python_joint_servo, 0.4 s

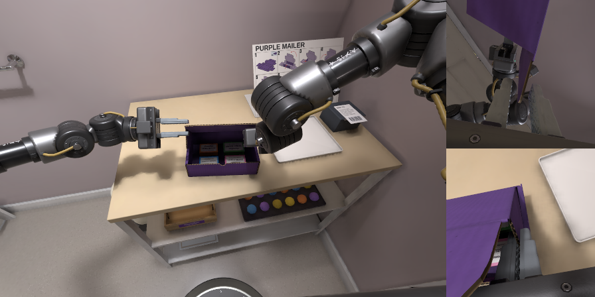R joints 113 13 -120 126 -72 -33 21, 541 -141 973, 64 -1 -77, 1 -100 2, 2. L joints 75 47 -94 102 3 37 31, 525 76 1053, -3 -100 0, 73 -2 68, 22. Torso joints 716. Base. Head -4 49. Camera 128 -5 1409, 66 -4 -75, -7 -100 0
right.servo_j([1.966, 0.229, -2.101, 2.205, -1.256, -0.576, 0.369])
right.gripper.move(0.002)
left.servo_j([1.302, 0.827, -1.646, 1.776, 0.058, 0.649, 0.532])
left.gripper.move(0.022)
torso.move(0.716)
base.move(0.000, 0.000, 0.000)
head.move(-0.065, 0.849)

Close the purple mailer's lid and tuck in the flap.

right.servo_j([1.961, 0.236, -2.099, 2.191, -1.247, -0.557, 0.343])
right.gripper.move(0.000)
left.servo_j([1.295, 0.807, -1.640, 1.780, 0.058, 0.621, 0.534])
left.gripper.move(0.000)
